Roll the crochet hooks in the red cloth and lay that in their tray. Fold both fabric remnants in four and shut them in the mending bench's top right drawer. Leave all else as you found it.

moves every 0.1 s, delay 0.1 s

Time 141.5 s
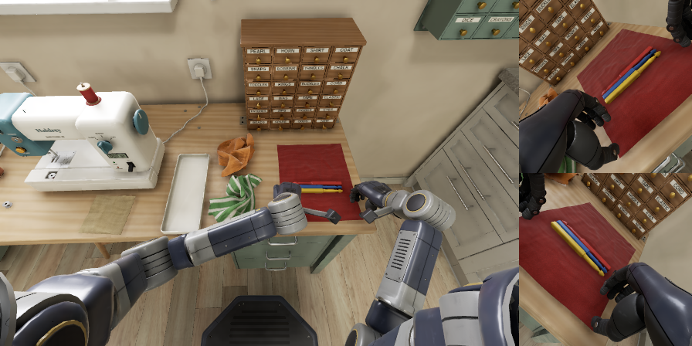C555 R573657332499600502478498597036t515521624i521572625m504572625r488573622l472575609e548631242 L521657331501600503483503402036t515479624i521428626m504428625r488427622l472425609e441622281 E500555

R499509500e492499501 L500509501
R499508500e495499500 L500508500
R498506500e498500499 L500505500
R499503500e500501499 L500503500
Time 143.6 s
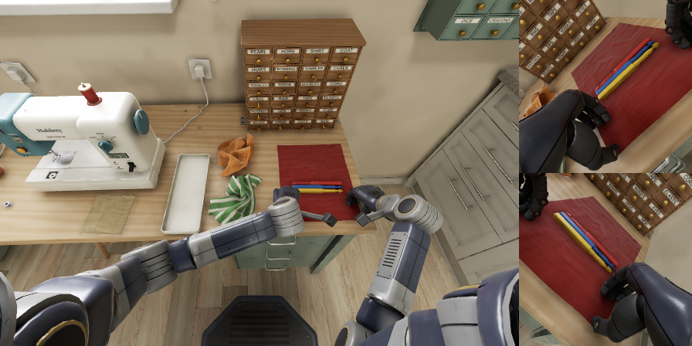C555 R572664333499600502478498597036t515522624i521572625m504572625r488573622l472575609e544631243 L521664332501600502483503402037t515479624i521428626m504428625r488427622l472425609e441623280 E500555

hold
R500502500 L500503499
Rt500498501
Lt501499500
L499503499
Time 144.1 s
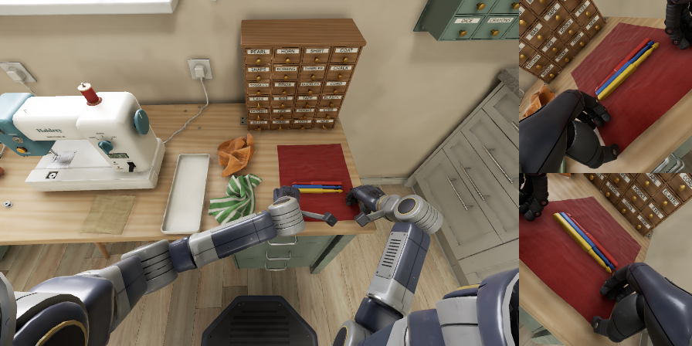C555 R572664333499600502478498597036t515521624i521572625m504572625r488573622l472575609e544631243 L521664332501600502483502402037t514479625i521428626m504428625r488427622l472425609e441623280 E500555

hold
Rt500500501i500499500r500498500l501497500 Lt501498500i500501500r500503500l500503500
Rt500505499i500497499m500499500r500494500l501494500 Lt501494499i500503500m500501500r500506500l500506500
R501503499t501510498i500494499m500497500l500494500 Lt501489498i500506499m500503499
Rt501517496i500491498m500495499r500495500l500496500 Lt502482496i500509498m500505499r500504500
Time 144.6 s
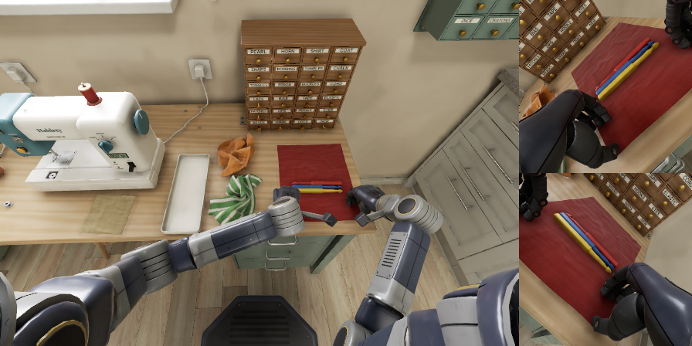C555 R572664333499600502478498597033t515523624i521570625m504572625r488569622l473571609e544631243 L521664332501600502483502402033t515477624i521430625m504428625r488431622l472430609e441623280 E500555

Rt502519495i500491498m500495499l500498500 L500502500t502481495i500510498m500506499l501502500
R499502500t501510497i500495499r500498500l500498500 Lt499507502i500497501m500500501r500497500l501497500
Rt500496502i500501501m500499501r500497500l500497500
Rt499491503r500497500l500496500 L499502498i500491502m499497502l500497500
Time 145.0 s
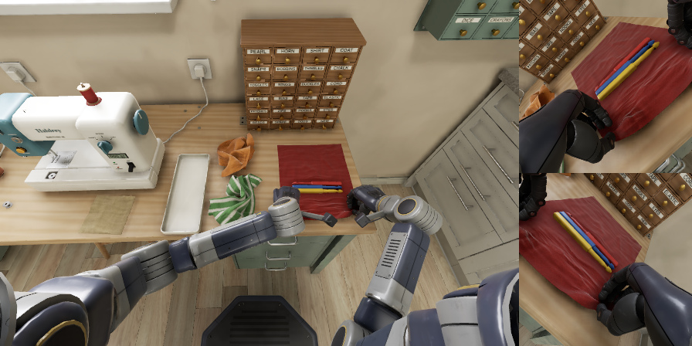C555 R572664333499600503478497597009t517540620i521561623m504567624r488565622l472567609e543630243 L521664332501600503483503402017t516466623i521436624m504433625r488432622l473430609e441623280 E500555

R500502499t499492503i500503501r500497500 Lt500509501i500496500
Rl500498500 Lt500508501i500499500m500499500
Rt499496502i500501501l500499500 L499503498i500502500m500501500r500502500l500501500
Rt499495502i500501501r500501500l500501500 Lt500504501i500501500r500503500l500503500
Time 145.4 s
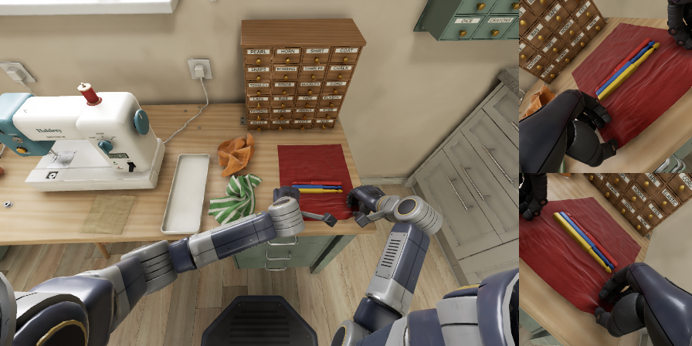C555 R572664333499600503478497597016t516535623i521564624m504567625r488562622l472564609e543630243 L521664332501600503483503402028t515472624i521430625m504431626r488430622l473428609e441623280 E500555

Rt499493502i500503501r500504500l500504500 Lt500497500i500503499m500503499r500506500l500506500
Rt499491501i500504500m500501500r500506500l500506500 Lt500491499i500504499m500503499
Rl500505500 Lt501490498i500505499m500503499
R500503499t499490501i500503500 Lt500504501i500499501m500499501r500496500l500496500
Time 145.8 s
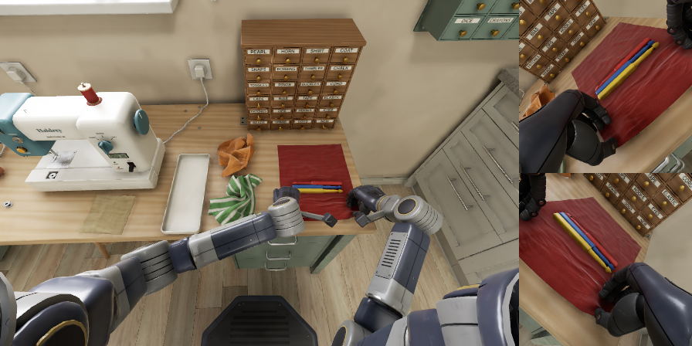C555 R572664333499600503478497597019t516533623i521566625m504567625r488567622l472568609e543630243 L521664332501600502483503402020t515468623i521434625m504434625r488436622l472434609e441623280 E500555

Rt499494502r500498500l500498500 Lt500506502m500499501r500498500l500498500
Rt500501501i500499500m500499500r500495500l500495500 Lt499509502i500498501m500499501r500498500l500498500
Rt501508499i500495499m500498500 L500502499t499508501
Rt501514496i500491498m500496499 Lt499509502i500501500
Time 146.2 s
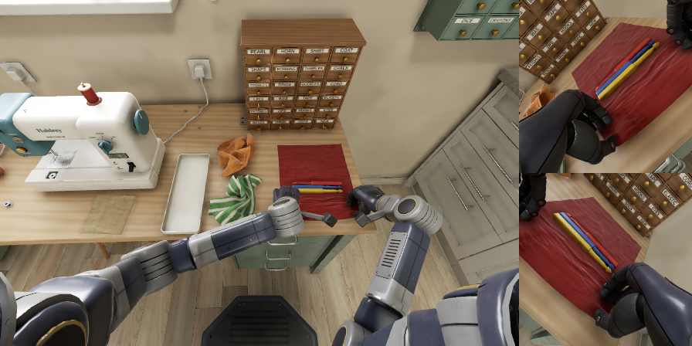C555 R572664333499600503478497597020t515532623i521567625m504567625r488564622l472566609e543630243 L521664332501600503483503402021t515469624i521433626m504434625r488433622l472431609e441623280 E500555

R500502499t501515495i500492498m500496499 Lt500504501r500503500l500503500
Rt501509497m500496499r500498500l500498500 L499502498t500496499i500504499m500502499r500506500l500506500
R500502499t500501500i500499500m500498500 Lt501490498i500506499m500503499
Rt499495503i500501501r500498500l500498500 L499501498t501487497i500507498m500504499
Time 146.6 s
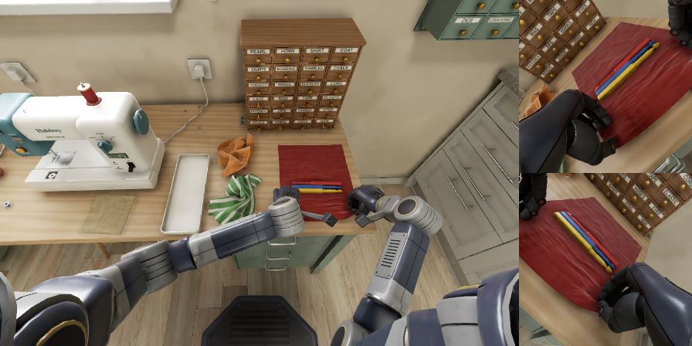C555 R572664333499600503478497597000t516546619i521558623m504563623r488562622l472564609e543630243 L521664332501600502483502402020t515469623i521436625m504434625r488437622l472436609e441623280 E500555

R500502499t499493503i500502501m500501501r500498500l500498500
R500503499t499493503i500503502 L500501500t500497499r500502500l500502500
Rt499493502r500498500l501498500 L500502500t500502501i500499501m500501500
Ri500504502 Lt500505502i500498501r500502500l500502500
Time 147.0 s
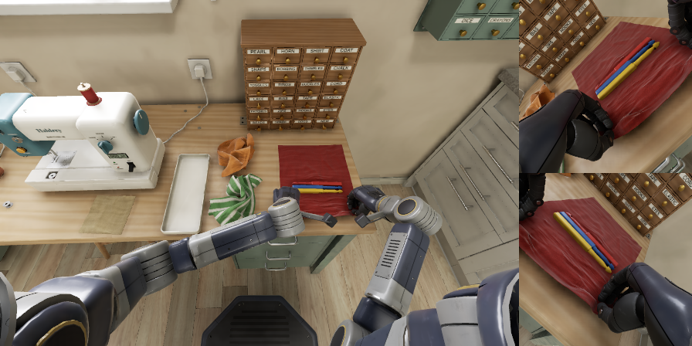C555 R572664333499600503478497597003t516542621i521558624m504562624r488560622l472562609e543630243 L521664332501600503483503402005t516459621i521441623m504438624r488440622l472438609e441623280 E500555

Rt499493502m500501501 Lt500505502m500500501
R500503499 L500502499t499505502r500501500l500501500
Rt500494502 Li500498501
Rt500493502m500501501r500501500l500501500 Lt499505502i500498501r500499500l500499500
Rt500492502m500500501r500504500l500504500 L499503498i500497501m500499501r500497500l500496500
Rt499490503 Lt499507502i500499501m500500501r500496500
Rt499493502i500503501m500498501r500501500l500501500 Lt499505502i500498501m500499501r500499500l500499500
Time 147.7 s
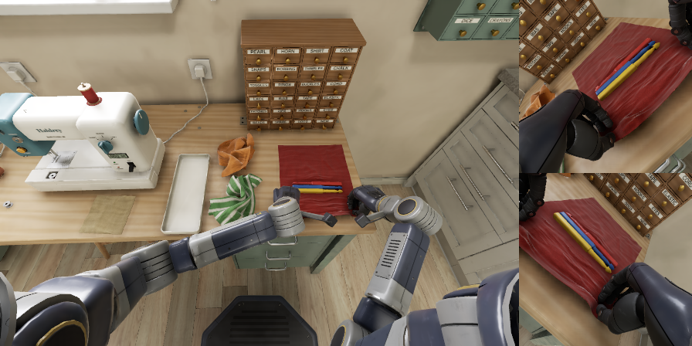C555 R572664333499600503478497597006t516539622i521558624m504562624r488560622l473562609e543630243 L521664332501600503483503402008t516462623i521439625m504438625r488441622l472439609e441623280 E500555

R500503499t500500501i501500500m500501500r500496500l500496500 L499503498t500499500i500501500m500501500r500504500l500504500
Rt501509497i500495498m500498499 Lt500494498i500504498m500502499
Rt502514495i500492498m500497499r500496500 Li500504499r500504500l501504500
Rt502515494i499492498m500496499l500498500 L500502499t500495498i500503499
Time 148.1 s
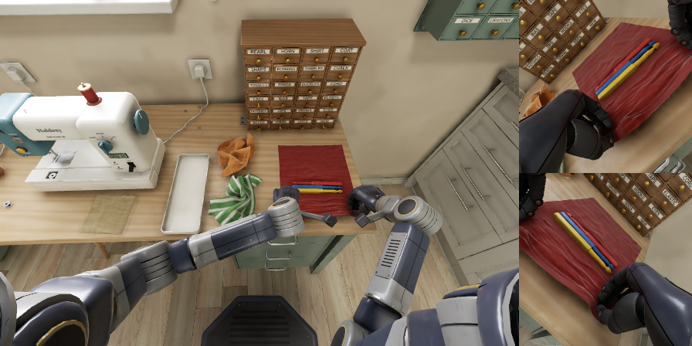C555 R572664333499600503478497597004t516541622i521557624m504561624r488559622l473561609e543630243 L521664332501600503483503402007t515461623i521440625m504439625r488442622l472440609e441623280 E500555

Rt502513494i499492497m500496499 Lt501491497i500505499m500503500
Rt503516492i499490496m500496498r500499500l500498500 L499502499t502485494i500508497m500505499
Rm500496499r500498500 Lt503479490i499511496m500506498
Rt503514494m500498500l500498500 Lt503483492i499511496m500505498r500501500l500501500
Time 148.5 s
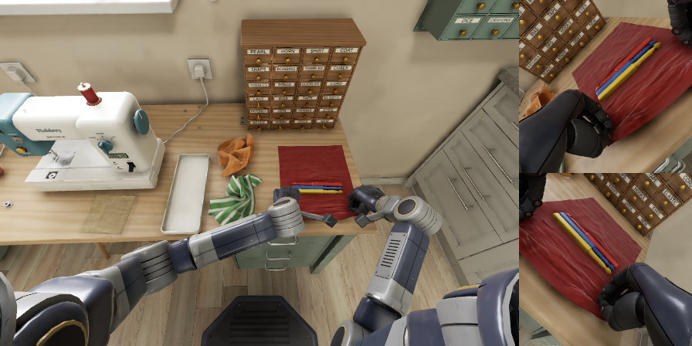C555 R572664333499600503478497597000t515547620i520555623m504556623r488557622l473558609e543630243 L521664332501600503483503402000t516453620i521444624m504442624r488444622l473442609e441623280 E500555

Rt503512495i500490497 Lt503487494i499510496
Rt503514493i500489496m500498499r500499500 L499503499t503489495i500510497r500502500l500502500
Rt503514494m500497499r500498500l500499500 Lm500502500
Rt504517492i499486495m500496499l500498500 Lt503486493i499512496m501503499
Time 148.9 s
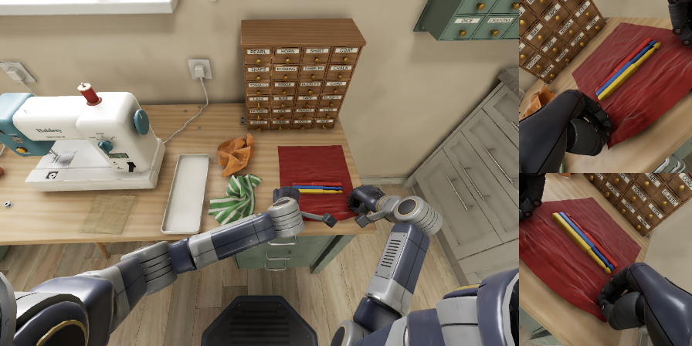C555 R572664333499600503478497597000t515548620i521555624m504555623r488555622l472556609e543630243 L521664332501600503483503402000t515451620i521444624m504445623r488445622l473443609e441623280 E500555

Rt505523487i498483493m500494498 Lt505476486i499517492m501506497r500501500l500501500
Rt505525485i498482492m501494497r500499500 Lt505475485i499518492m501507497
Ri500481491m501493497r500499500l500499500 L500502498r500501500l500501500
R499500500500500500500 L500499500500500500500t500510506i496500502m499501502r500505500l500505500
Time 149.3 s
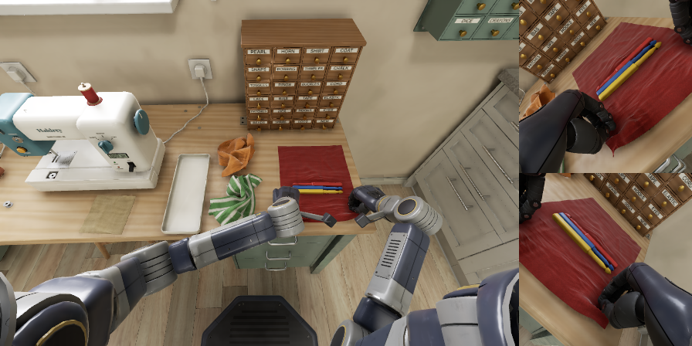C555 R573664333499600503478497597000t514551619i522554624m504554623r488553622l472555609e543630243 L521665332501600503483503402000t516443617i525450622m505446623r488446622l473445609e441623280 E500555

Ri497483492r500499500l500499500 L500498500i496495504
Rt506523486i499482492 Lt499516509i496497503m500500502r500505500l500505500
Rr500499500 Lt501512507i498502501m500503502r500503500
R500500499i499480491m500492497l500499500 Li499504500m501504501
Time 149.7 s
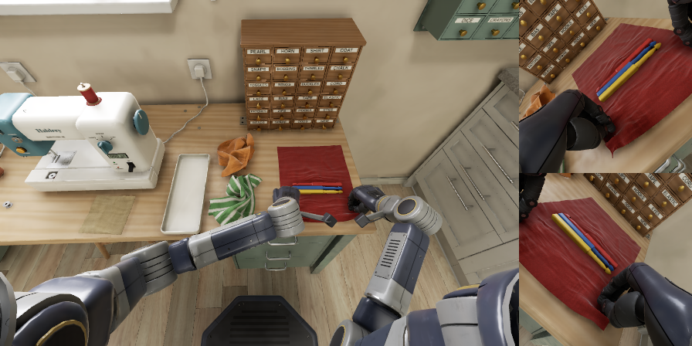C555 R572664333499600503478497597000t514552619i521554624m504555623r488552622l472554609e542630243 L521664332501600503483503402000t514442619i522449625m504449625r488452622l472450609e441623279 E500555

Lt501510505m501503500
Rt501492505i498499501m500498501r500495500l500496500 Lt503495498i498515494m501507497
Rt501491506i498499502m500497502 Lt504480489i496523490m501510495
Lt506471482i495527487m502513493
